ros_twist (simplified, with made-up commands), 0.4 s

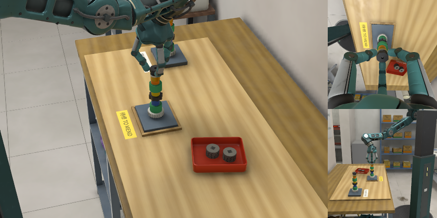R 87 519 193, 0 0 -100, 87 50 0, 30, tips 0 -23 152, 21 12 152, -19 11 152. Base. Camera 878 -333 962, -52 59 -62, 75 67 0

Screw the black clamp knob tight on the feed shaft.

twist: {linear: {x: 0.001, y: 0.000, z: -0.001}, angular: {x: 0.00, y: 0.00, z: -1.04}}
gripper: {position: 0.011}
thumb: {thumb_x: 0.000, thumb_y: 0.009, thumb_z: -0.004}
index: {index_x: -0.011, index_y: -0.006, index_z: -0.005}
middle: {middle_x: 0.013, middle_y: -0.007, middle_z: -0.005}
cmd_vel: {linear: {x: 0.000, y: 0.000}, angular: {z: 0.000}}
